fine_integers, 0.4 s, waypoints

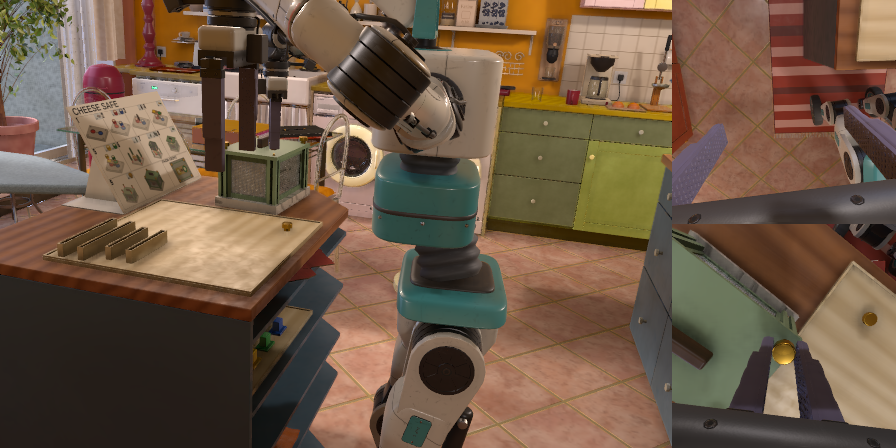R 430 -312 1046, 0 0 -100, -34 94 0, 24. L 310 370 1170, 0 0 -100, 0 -100 0, 128. Base. Camera 38 1182 1356, 14 -94 -32, -98 -16 5
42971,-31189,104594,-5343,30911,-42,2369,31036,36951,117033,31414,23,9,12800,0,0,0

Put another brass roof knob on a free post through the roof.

42893,-31132,103942,-5305,30914,-49,1477,31094,36884,117007,31415,21,9,12800,-1,2,2
